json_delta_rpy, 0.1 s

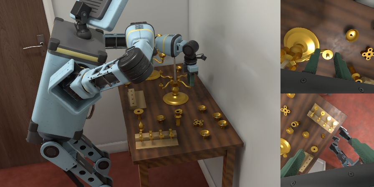R 338 -150 383, 0 0 -100, -70 -71 0, 110. L 636 124 154, -1 0 -100, 6 -100 0, 33. Base. Camera 179 -1474 1055, 9 86 -50, 99 -15 -8

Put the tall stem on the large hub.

{"left": {"position": {"x": 0.9, "y": -4.3, "z": 15.5}, "rotation": {"roll": 0.1, "pitch": -0.7, "yaw": 0.0}}}
